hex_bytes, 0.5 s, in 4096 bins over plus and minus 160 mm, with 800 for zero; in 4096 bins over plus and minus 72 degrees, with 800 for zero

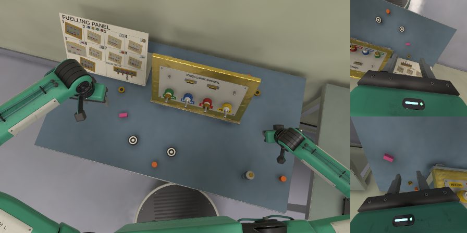R 419 1174 242, -2 95 32, -100 1 -8, 43. L -266 868 285, 0 100 0, -99 1 13, 62. Base. Camera 1324, 0 97 26, 100 0 0

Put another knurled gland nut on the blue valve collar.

8008008008008008009C15208B2D177FB80B8AD8C3800800800
